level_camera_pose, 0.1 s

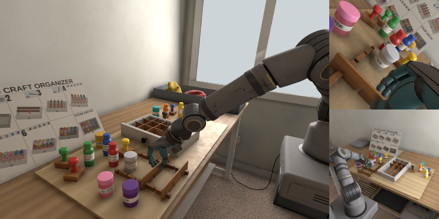R -8 376 532, 0 100 0, -86 0 52, 16, tips 12 25 105, 18 54 106, 4 53 106. Base. Camera 421, 1 32 95, 100 -4 0
R498594383500600500414500552016t500500500i500500500m500500500 B500500500

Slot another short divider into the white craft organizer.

R498594383500600500414500552012t501505500i500496500m500497500
